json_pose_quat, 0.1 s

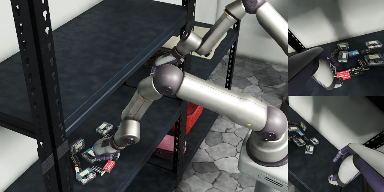R 615 0 815, 0 0 -100, 95 33 0, 22, tips 17 20 137, 25 80 138, 5 36 98, -11 30 88. L 567 429 674, 11 -29 -95, -88 -48 4, 17, tips 17 -23 137, 25 -78 137, 5 -36 98, -11 -31 87. Camera -320 1315 1811, 52 -65 -56, -78 -62 0
{"right": {"position": [0.615, 0.000, 0.815], "rotation": [0.000, 0.580, 0.815, 0.000], "gripper": 0.022, "thumb": [0.017, 0.020, 0.137], "index": [0.025, 0.080, 0.138], "middle": [0.005, 0.036, 0.098], "ring": [-0.011, 0.030, 0.088]}, "left": {"position": [0.567, 0.429, 0.674], "rotation": [0.097, 0.850, -0.503, 0.120], "gripper": 0.017, "thumb": [0.017, -0.023, 0.137], "index": [0.025, -0.078, 0.137], "middle": [0.005, -0.036, 0.098], "ring": [-0.011, -0.031, 0.087]}}

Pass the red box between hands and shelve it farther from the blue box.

{"right": {"rotation": [0.000, 0.580, 0.814, 0.000], "gripper": 0.023, "thumb": [0.016, 0.021, 0.137], "index": [0.025, 0.082, 0.138], "middle": [0.005, 0.037, 0.098], "ring": [-0.011, 0.031, 0.088]}, "left": {"position": [0.575, 0.434, 0.652], "rotation": [0.100, 0.853, -0.495, 0.129], "gripper": 0.020, "thumb": [0.017, -0.021, 0.137], "index": [0.026, -0.081, 0.138], "middle": [0.005, -0.036, 0.100], "ring": [-0.011, -0.030, 0.088]}}
